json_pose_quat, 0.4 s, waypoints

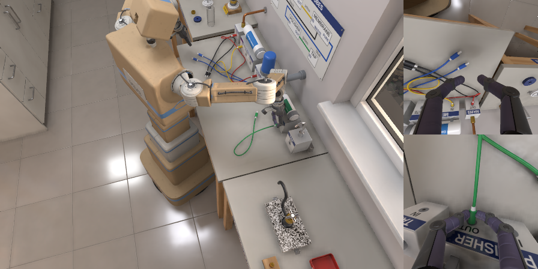R 400 -487 52, -5 -26 -96, 34 90 -26, 7, tips 0 -8 144, 0 16 145. L 388 282 131, 39 0 -92, 24 97 10, 23, tips 0 21 146, 0 -19 146. Base. Camera -371 -938 1328, 28 44 -85, 79 -62 -6
{"right": {"position": [0.400, -0.487, 0.052], "rotation": [0.004, -0.176, -0.975, 0.133], "gripper": 0.007, "thumb": [0.000, -0.008, 0.144], "index": [0.000, 0.016, 0.145]}, "left": {"position": [0.388, 0.282, 0.131], "rotation": [0.196, 0.129, 0.972, 0.027], "gripper": 0.023, "thumb": [0.000, 0.021, 0.146], "index": [0.000, -0.019, 0.146]}, "base": [0.000, 0.000, 0.000]}

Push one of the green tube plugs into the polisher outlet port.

{"right": {"position": [0.398, -0.487, 0.051], "rotation": [0.003, -0.176, -0.975, 0.133], "gripper": 0.014, "thumb": [0.000, -0.012, 0.145], "index": [0.000, 0.020, 0.145]}, "left": {"gripper": 0.024, "index": [0.000, -0.020, 0.146]}}
